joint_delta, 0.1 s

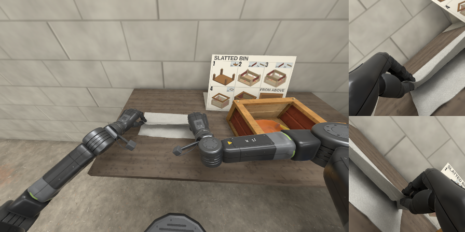R joints 90 34 -104 124 -3 -82 90, 541 -59 47, 62 -2 -78, 76 24 60, 0, tips 16 42 124, 24 51 126, 3 45 124, -10 43 56, -22 42 51. L joints 29 47 -27 125 19 -45 35, 547 183 48, 57 -20 -80, -75 28 -60, 0, tips 16 -39 125, 25 -49 125, 6 -47 125, -11 -43 56, -22 -42 51. Torso joints 184. Base. Head 3 35. Camera 162 5 469, 71 4 -70, 5 -100 -1

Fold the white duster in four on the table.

R487494474510448474521500t501520491i496488495m502493495r500500500l500500500 L451497517513452533508500t501476490i495512495m499510494r500500500l500500500 E501500
